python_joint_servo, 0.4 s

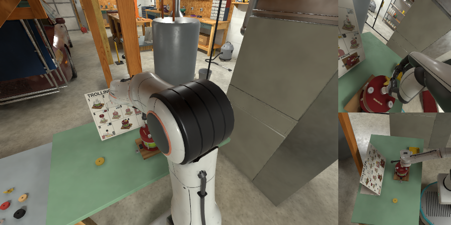R joints 1 4 112 -67 82 83, 530 -157 181, -1 -6 -100, 1 -100 6, 1, tips 24 50 155, 26 81 157, 9 63 90, -15 59 80, -31 59 73. Torso joints 444. Base. Camera 11 109 722, 64 -43 -63, -56 -83 0
arm.servo_j([0.021, 0.078, 1.960, -1.175, 1.437, 1.449])
arm.gripper.move(0.001)
arm.move_thumb(0.024, 0.050, 0.155)
arm.move_index(0.026, 0.081, 0.157)
arm.move_middle(0.009, 0.063, 0.090)
arm.move_ring(-0.015, 0.059, 0.080)
arm.move_little(-0.031, 0.059, 0.073)
torso.move(0.444)
base.move(0.000, 0.000, 0.000)

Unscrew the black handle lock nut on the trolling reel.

arm.servo_j([0.133, -0.134, 2.185, -1.008, 0.861, 1.097])
arm.gripper.move(0.000)
arm.move_thumb(0.025, 0.058, 0.151)
arm.move_index(0.028, 0.071, 0.152)
arm.move_ring(-0.015, 0.060, 0.080)
arm.move_little(-0.031, 0.060, 0.073)
